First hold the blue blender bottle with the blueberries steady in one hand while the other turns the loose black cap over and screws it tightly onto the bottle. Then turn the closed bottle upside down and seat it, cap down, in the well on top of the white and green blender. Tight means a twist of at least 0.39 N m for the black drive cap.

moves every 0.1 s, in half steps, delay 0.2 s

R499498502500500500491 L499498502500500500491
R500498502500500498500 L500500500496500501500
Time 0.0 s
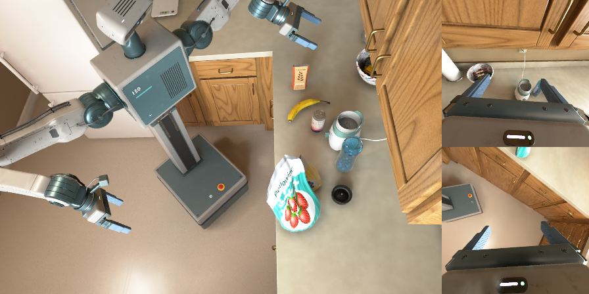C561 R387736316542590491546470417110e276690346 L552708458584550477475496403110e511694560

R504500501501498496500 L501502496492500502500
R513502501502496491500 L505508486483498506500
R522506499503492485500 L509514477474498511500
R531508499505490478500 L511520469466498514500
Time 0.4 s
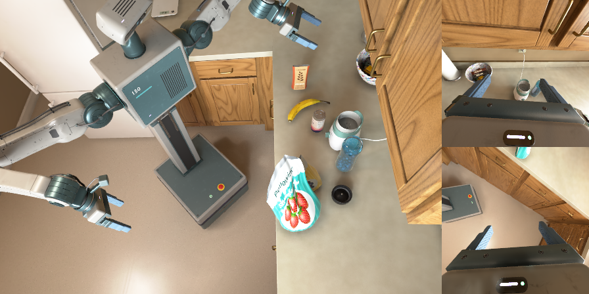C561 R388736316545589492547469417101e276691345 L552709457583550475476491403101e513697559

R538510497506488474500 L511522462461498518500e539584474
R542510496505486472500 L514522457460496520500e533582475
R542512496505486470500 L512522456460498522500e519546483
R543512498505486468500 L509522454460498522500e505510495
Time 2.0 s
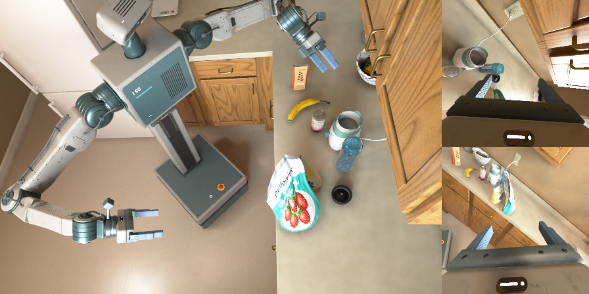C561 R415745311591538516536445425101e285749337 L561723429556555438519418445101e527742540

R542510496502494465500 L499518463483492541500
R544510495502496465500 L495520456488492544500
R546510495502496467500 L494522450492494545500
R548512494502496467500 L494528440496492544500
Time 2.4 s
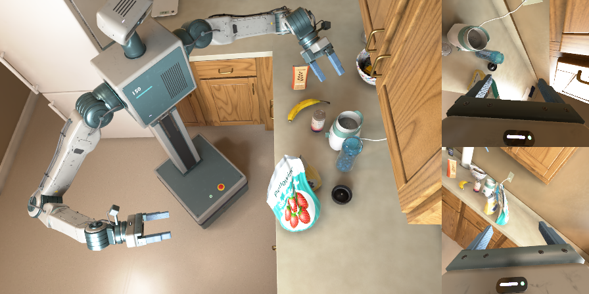C561 R423747310596518519526439425101e295769340 L561727423545561435541421455101e530756524

R552514493502494467500 L498534433498490544500
R558514494500494467500 L504546425500484541500
R563516495502494467500 L510556421503480538500
R567516496502494467500 L513566419505474536500
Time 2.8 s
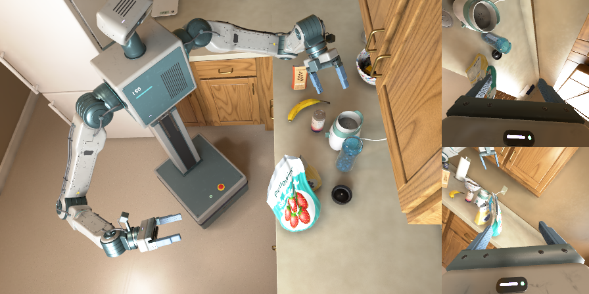C561 R432749309597498523516435425101e311788345 L561733412532570436563434460101e531768498

R569516497502494467500 L515572420507472535500
R574516498502494467500 L517578420508468533500
R576518498502494467500 L517584420508466531500
R580518499502494467500 L517590420509464527500
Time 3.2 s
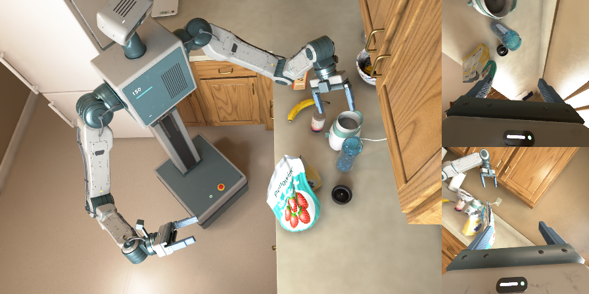C561 R444753308594479526506434425101e332801351 L564746397525578443582451469101e525777473

R580518497502494467500 L517592420508464525500
R582516498502494467500 L517596420510462524500
R582518497504496466500 L517598420512462524500
R584518498504496466500 L518598422513462521500
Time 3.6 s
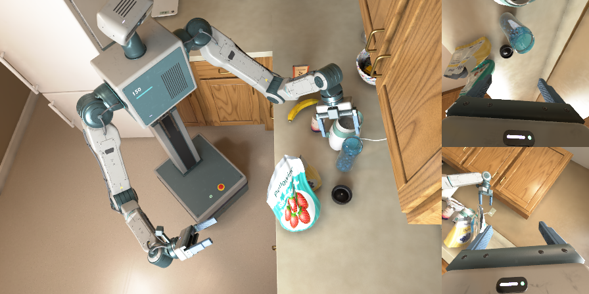C561 R458756307587460529495435424101e354807357 L568762383523585452593467486101e516782456

R584520498505498468500 L517598426515464521500
R584520498505498468500 L516598432517464520500
R586520498505498468500 L513596437520464522500
R586520499506500468500 L511594446520464522500
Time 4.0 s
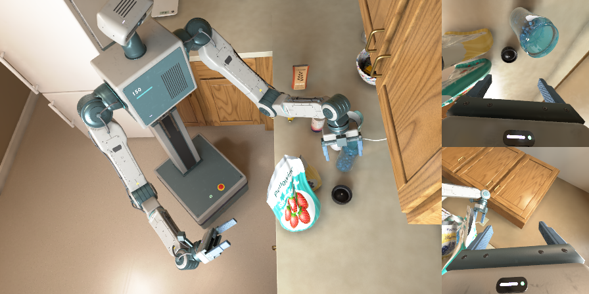C561 R472760306576443529484439422101e374806360 L571779369519592465598481504101e508781442

R587518501506502468500 L511592452518464522500
R581518503507504471500 L509590463515464521500
R573514503508506475500 L507586471511466518500
R559510504508506482500 L506572484508470515500
